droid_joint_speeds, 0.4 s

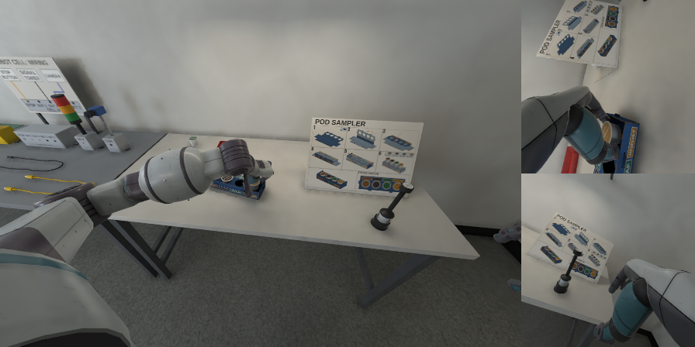R joints 50 92 -29 133 41 -33 58, 633 -339 168, 35 17 -92, 91 19 38, 49, tips 22 11 153, 22 105 155, 9 54 93. L joints 61 60 -35 127 32 -79 13, 667 325 56, 17 43 -89, -89 45 4, 26, tips 21 -24 153, 22 -87 155, 9 -54 89. Torso joints 385. Base. Head 30 40. Camera 225 42 545, 66 38 -64, 50 -87 0

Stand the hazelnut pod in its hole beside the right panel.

[0.00, 0.01, 0.00, 0.00, -0.01, 0.01, 0.01, 0.59, 0.000, 0.000, 0.000, 0.000, 0.000, 0.000, 0.000, 0.000, 0.000, 0.06, 0.00, 0.02, 0.02, 0.05, -0.06, -0.02, 0.74, 0.000, 0.005, 0.000, 0.000, -0.005, -0.001, 0.000, 0.000, 0.000, 0.000, 0.000, 0.000, 0.000, 0.00, 0.00]
